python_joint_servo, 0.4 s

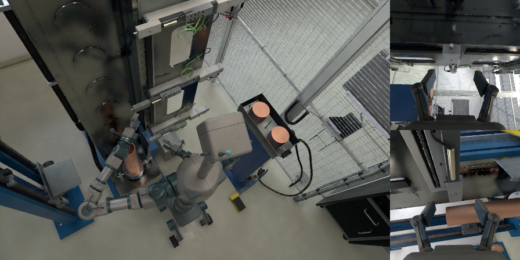R joints -1 18 -46 80 -126 -23 -124, 439 -35 852, 88 46 -10, -11 0 -99, 83. L joints 76 77 -61 137 -123 16 -49, 444 140 1421, 64 -77 1, -1 0 100, 81. Torso joints 533. Base. Camera -215 358 2748, 30 -32 -90, -52 -85 13
right.servo_j([-0.020, 0.319, -0.803, 1.398, -2.204, -0.407, -2.168])
right.gripper.move(0.083)
left.servo_j([1.324, 1.339, -1.072, 2.399, -2.154, 0.278, -0.862])
left.gripper.move(0.081)
torso.move(0.533)
base.move(0.000, 0.000, 0.000)

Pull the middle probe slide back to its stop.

right.servo_j([-0.019, 0.319, -0.804, 1.397, -2.205, -0.408, -2.167])
left.servo_j([1.300, 1.344, -1.078, 2.398, -2.168, 0.258, -0.864])
